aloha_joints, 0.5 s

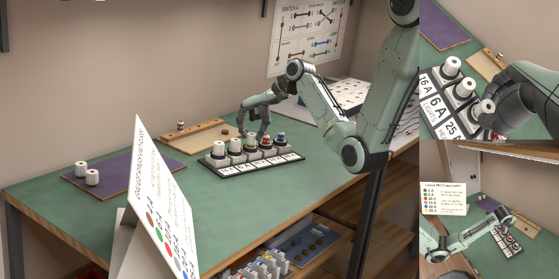R joints 33 5 114 19 -87 -28, 533 -192 89, 0 1 -100, 100 0 0, 25, tips 20 33 148, 31 77 150, 8 78 149, -14 52 67. Torso joints 724. Base. Camera -129 1282 723, 45 -81 -38, -86 -51 8
[0.571, 0.092, 1.982, 0.332, -1.514, -0.487, 0.22, 0.020, 0.033, 0.148, 0.031, 0.077, 0.150, 0.008, 0.078, 0.149, -0.014, 0.052, 0.067, 0.724, 0.000, 0.000, 0.000]

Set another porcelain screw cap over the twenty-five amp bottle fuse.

[0.352, 0.036, 2.047, -0.206, -1.468, 0.298, 0.09, 0.021, 0.051, 0.144, 0.029, 0.067, 0.147, 0.008, 0.069, 0.146, -0.014, 0.052, 0.067, 0.724, 0.000, 0.000, 0.000]
